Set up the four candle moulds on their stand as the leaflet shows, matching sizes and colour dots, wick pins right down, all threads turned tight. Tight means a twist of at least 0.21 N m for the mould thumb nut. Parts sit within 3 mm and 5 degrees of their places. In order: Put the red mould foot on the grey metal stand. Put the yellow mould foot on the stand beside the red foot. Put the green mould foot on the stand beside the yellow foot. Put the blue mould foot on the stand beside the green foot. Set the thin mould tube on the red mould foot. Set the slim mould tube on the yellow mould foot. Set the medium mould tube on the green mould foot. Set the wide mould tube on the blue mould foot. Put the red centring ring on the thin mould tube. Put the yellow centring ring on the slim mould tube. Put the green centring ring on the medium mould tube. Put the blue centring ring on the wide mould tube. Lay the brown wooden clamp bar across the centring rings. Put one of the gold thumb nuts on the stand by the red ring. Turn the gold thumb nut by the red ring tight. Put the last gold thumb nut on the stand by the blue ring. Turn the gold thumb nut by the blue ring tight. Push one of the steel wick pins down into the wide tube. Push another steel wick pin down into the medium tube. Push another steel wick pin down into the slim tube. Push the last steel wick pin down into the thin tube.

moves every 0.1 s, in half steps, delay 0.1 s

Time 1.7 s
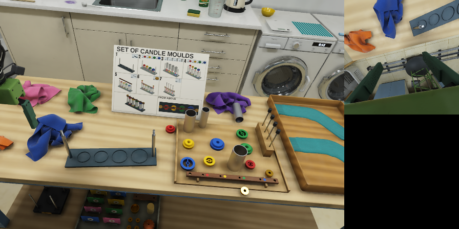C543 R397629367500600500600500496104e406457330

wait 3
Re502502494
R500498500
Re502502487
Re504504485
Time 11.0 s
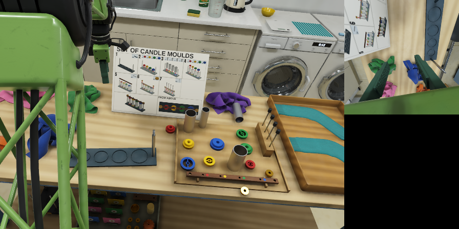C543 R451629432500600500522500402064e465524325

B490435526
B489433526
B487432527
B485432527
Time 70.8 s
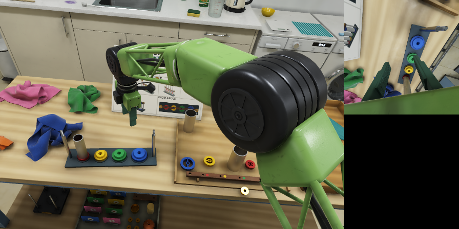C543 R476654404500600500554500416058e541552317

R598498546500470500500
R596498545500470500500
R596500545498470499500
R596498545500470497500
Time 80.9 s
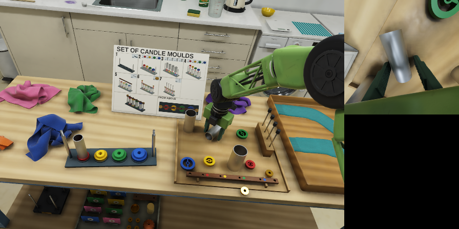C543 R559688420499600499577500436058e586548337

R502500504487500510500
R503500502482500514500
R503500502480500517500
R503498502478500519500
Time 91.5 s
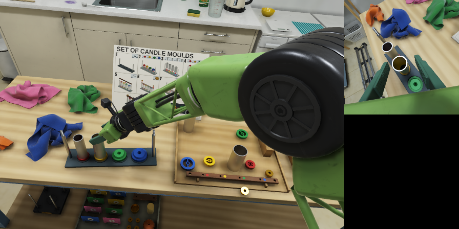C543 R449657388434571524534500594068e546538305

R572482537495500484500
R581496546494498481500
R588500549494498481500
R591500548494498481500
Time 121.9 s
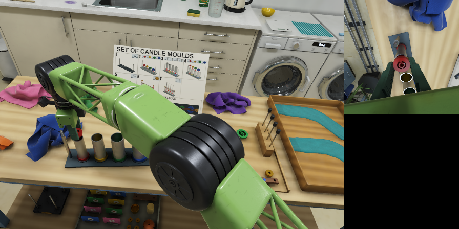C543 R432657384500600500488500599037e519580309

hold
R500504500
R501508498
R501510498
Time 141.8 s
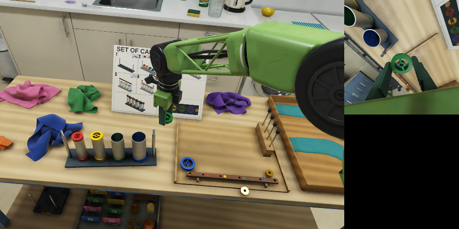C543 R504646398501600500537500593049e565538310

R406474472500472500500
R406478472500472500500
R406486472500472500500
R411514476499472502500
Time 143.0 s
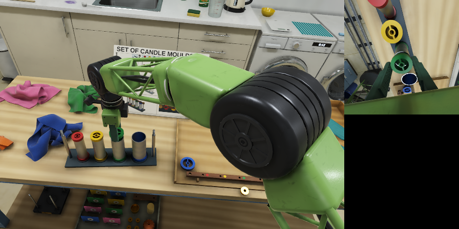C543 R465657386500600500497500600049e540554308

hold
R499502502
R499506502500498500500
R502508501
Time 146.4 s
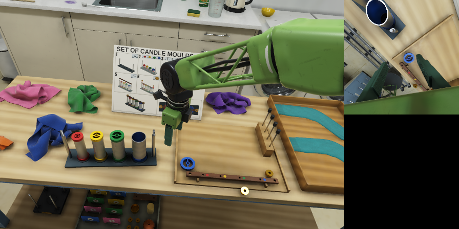C543 R516651382499600500545500589072e572526301

R554578495500514497500
R541582496500510500500
R524584498500508500500
R511574498
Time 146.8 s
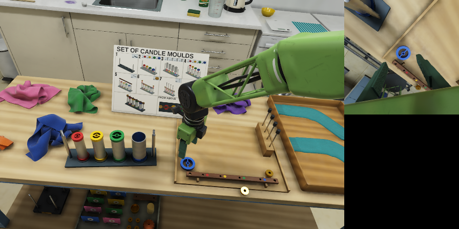C543 R529667380500600500556500583072e575528306

R503554500
R502532501
R501514498
hold
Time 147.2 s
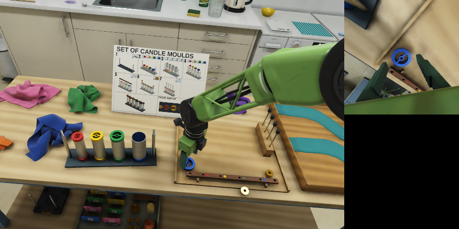C543 R531679380500600500557500582072e573534311

hold
hold
R499506502
R500514500
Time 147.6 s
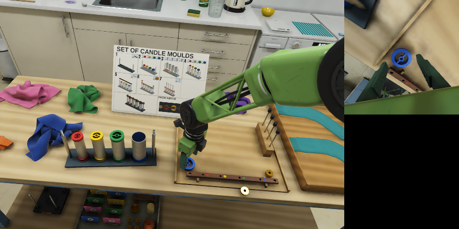C543 R531680380500600500557500582072e573534311

R500524500
R500530500
R500526500
R500518500
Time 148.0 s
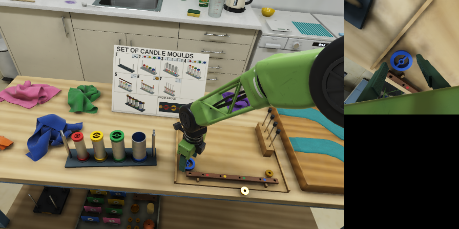C543 R531685380500600500557500582072e571537314

hold
hold
hold
R500500500500500500472
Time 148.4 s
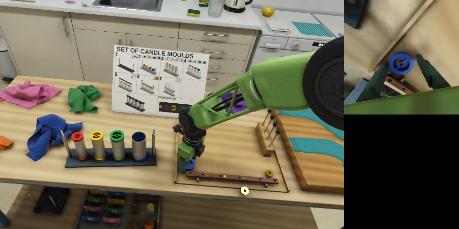C543 R531687380500600500557500582072e571538315

hold
hold
hold
hold
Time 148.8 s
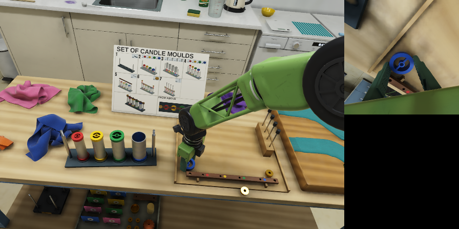C543 R530687380500600500557500582055e571538315

hold
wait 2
R500488500
R498472499500502500500
R494446501500506500500
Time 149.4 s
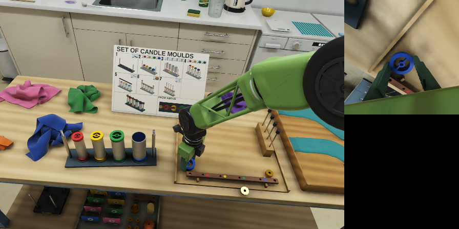C543 R530687380500600500557500582055e571537314

R486426502500512500500
R475420504500522500500
R464428505500532500500
R460440507500534500500
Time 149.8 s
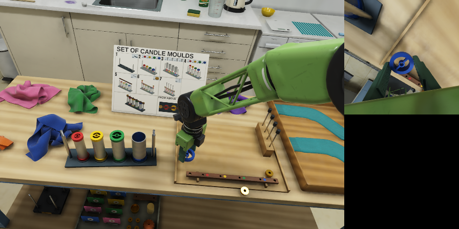C543 R527672381500600500565500576055e573531308

R460448507500534500500
R461456508500536500500
R460456507500536500500
R458454506500536500500
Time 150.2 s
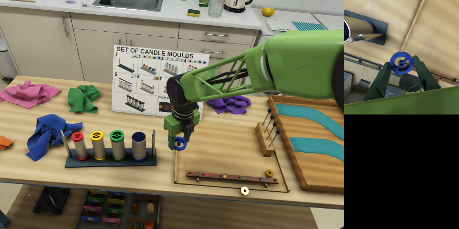C543 R518660382500600500584500555055e571529304

R460454507500536500500
R462454507499534502500
R461454506499534502500
R460458507500536500500
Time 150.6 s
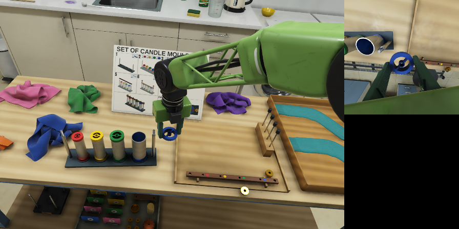C543 R510649384500600500595500530055e568529302

R460460507500536500500
R460462507500534500500
R460466507500534500500
R460472507500536500500
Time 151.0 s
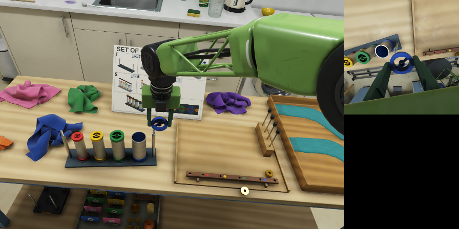C543 R501640385500600500600500503055e565530301

R461478506500536500500
R461490506502534501500
R460508507500534500500
R462536507500534500500
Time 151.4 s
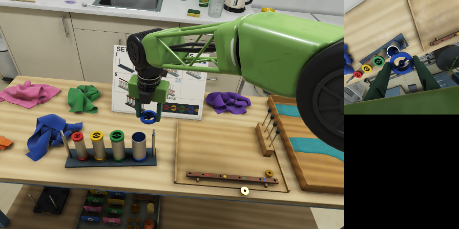C543 R492635387500600500597500475055e560534302

R465564506500530500500
R478576503502520501500
R489578502502510501500
R497558500
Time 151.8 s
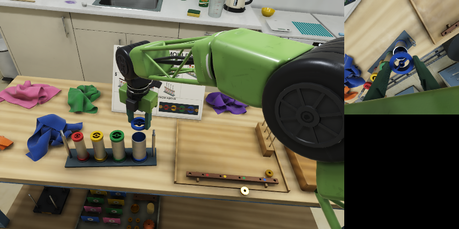C543 R484647388500600500589500455055e554541306

R499538502
R500516500500500500500
hold
hold
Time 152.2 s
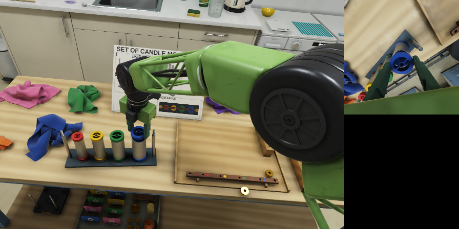C543 R484656388500600500588500453055e552544308

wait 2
R502504501500502500500
R502508501500504500500
R500510500
R500510500
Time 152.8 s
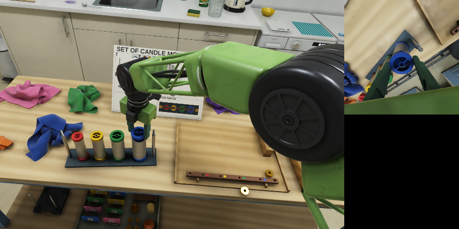C543 R484657388500600500588500452055e552545308

R500512500
R500512500
R500510500
R500508500
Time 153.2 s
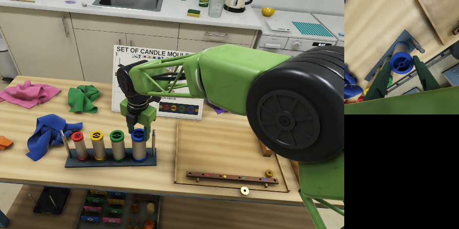C543 R484660388500600500588500452055e551546309

hold
R500502500
hold
hold
R500502500500500500513
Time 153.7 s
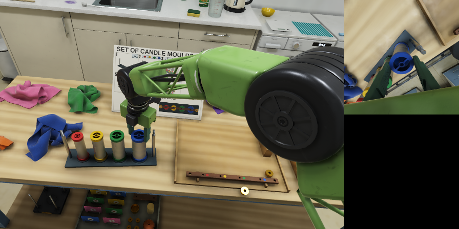C543 R484661388500600500588500452055e551546309

hold
hold
hold
hold
hold
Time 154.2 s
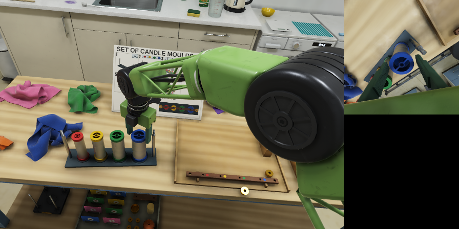C543 R484661388500600500588500452068e551546309

R500486500
R500470500
R506446499500502500500
R515430496500506500472
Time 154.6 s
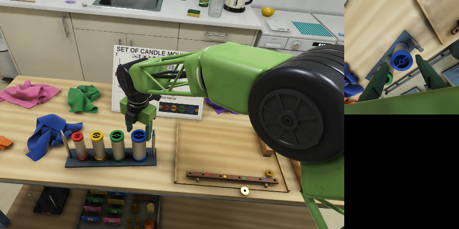C543 R484656388500600500588500452068e551545308

R543430490500516500500
R568446483500526500500
R586480479500530500500
R594508475500534500500
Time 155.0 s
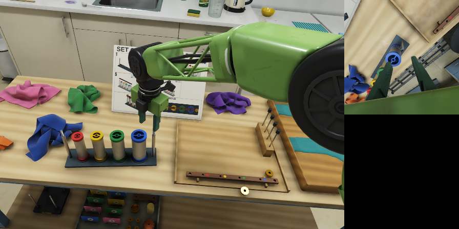C543 R495643385500600500579500439041e560535303

R595524476498536499500
R594528475498534499500
R592532477500534500500
R595532476500534500500
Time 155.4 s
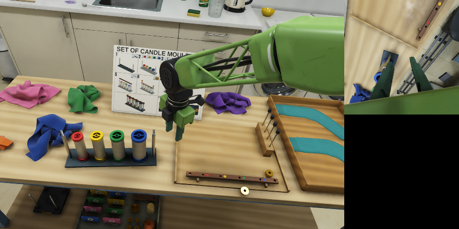C543 R517649380500600500560500420040e572525299

R595530476498534499500
R592530477498534499500
R592530477500534500500
R595530476500534500500
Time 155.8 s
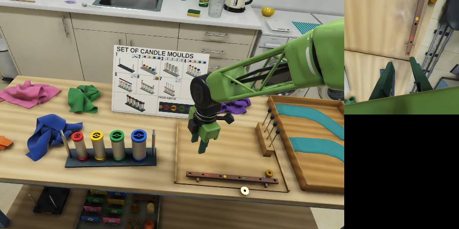C543 R538656375499600500537500407040e582520298

R595532476498534499500
R594532478500534497500
R590536477501532498500
R581546478500530500500
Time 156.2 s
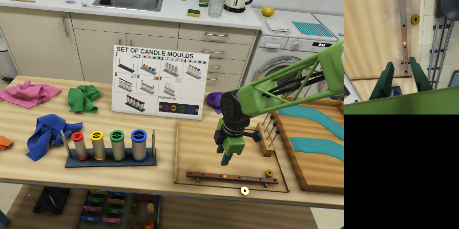C543 R559663369500600500511500401040e592516298

R561562486498522499500
R537570490498514499500
R515556496
R506534499
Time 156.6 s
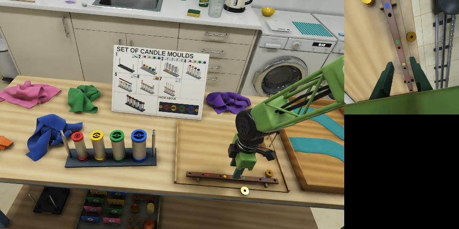C543 R570677366500600499496499400040e596519304

R501516498
hold
hold
hold
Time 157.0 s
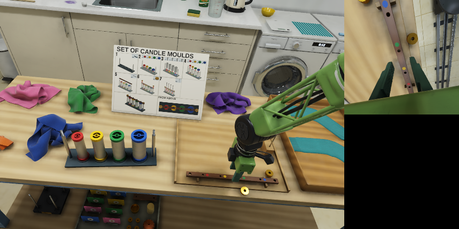C543 R571680366500600499496499400040e596521306

R500506500
R500514500
R499524502
R499530502
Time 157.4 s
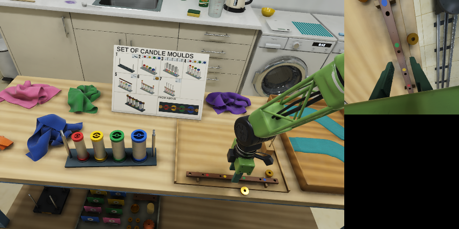C543 R571682366500600499496499400040e595522307

R500528500
R500518500
R500506500
hold
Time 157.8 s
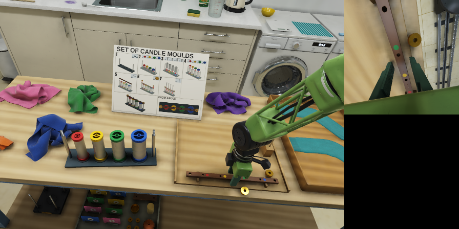C543 R570687366500600499496499400040e594525311

hold
R500500500500500500468
hold
hold
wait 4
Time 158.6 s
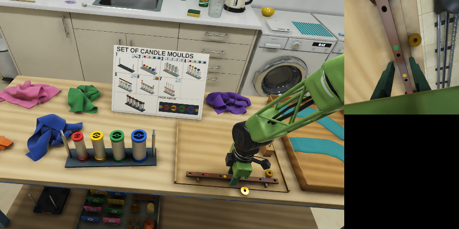C543 R570687366500600499496499400032e594525311

hold
hold
hold
R500488500
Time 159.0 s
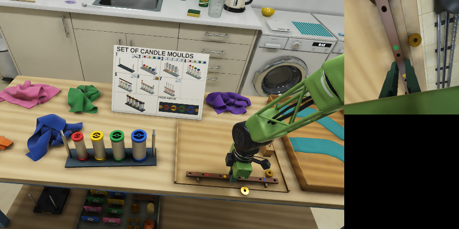C543 R570687366500600499496499400017e594525311

R499472502
R494446501
R486428502
R469418504
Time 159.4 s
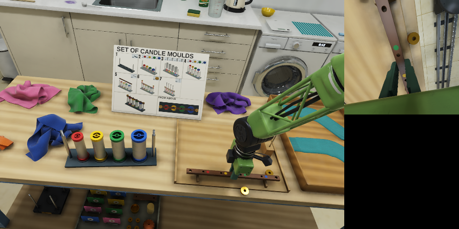C543 R570681366500600499496499400017e595521307

R448422509500498500500
R429436512
R416452515500498500500
R405470516500496500500
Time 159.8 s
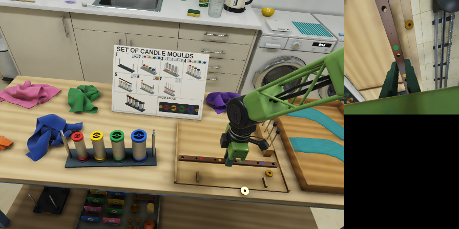C543 R559664368500600500497500400017e593516298

R402478517
R402480517500498500500
R402480517502496501500
R401480516
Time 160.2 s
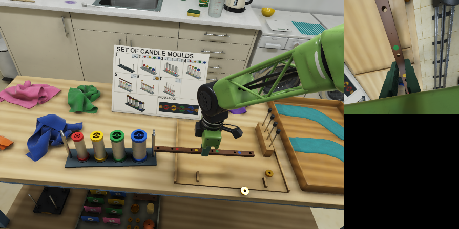C543 R538658372501600499499499400017e583519297

R402480517499498502500
R402480517499496502500
R402482517
R402480517502496501500
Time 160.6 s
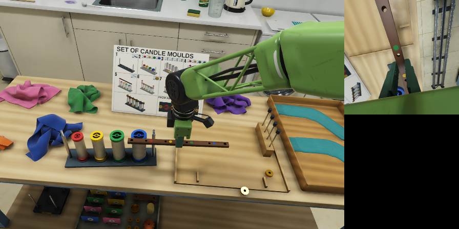C543 R516653376500600499502499400017e571525298

R402480517
R402480517500498500500
R402482517500496500500
R402482517
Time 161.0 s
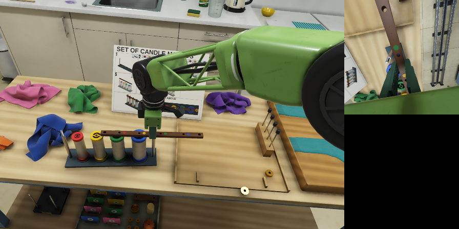C543 R494648380500600500504500400017e560533301

R402480517502498501500
R402480517502496501500
R405486516
R420508513500498500500
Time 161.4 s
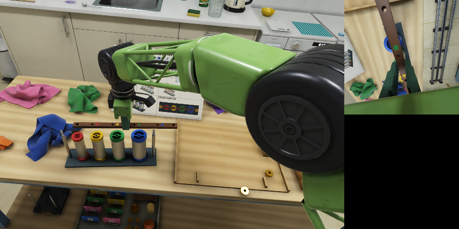C543 R472644383500600500507500400017e547544303

R440532510
R467538508499498502500
R489530502
R500514500
